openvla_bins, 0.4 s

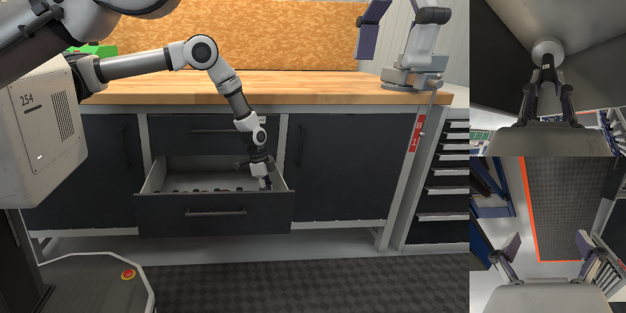R 183 -114 339, -2 92 40, -7 -40 92, 96. L 118 135 990, 25 93 27, 44 -36 82, 25. Camera 627, 2 -92 -40

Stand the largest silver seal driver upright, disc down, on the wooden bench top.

128 128 128 128 128 128 255 129 59 98 128 128 128 0
